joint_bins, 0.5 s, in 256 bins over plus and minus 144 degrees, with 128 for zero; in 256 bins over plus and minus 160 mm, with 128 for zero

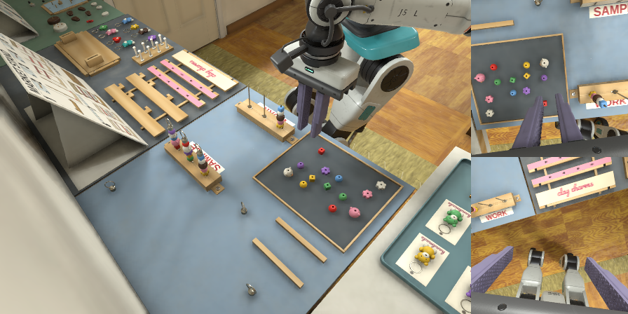R joints 105 0 -78 88 104 -102 90, 367 69 262, 0 0 -100, 0 -100 0, 128. L joints 50 78 -45 104 84 -97 48, 401 446 107, -1 -1 -100, 44 -90 0, 22. Torso joints 346. Base. Camera 650 843 565, -13 -63 -77, -95 30 -8

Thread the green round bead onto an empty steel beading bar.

128 128 128 128 128 128 128 255 121 135 126 116 131 140 110 44 128 128 128 128
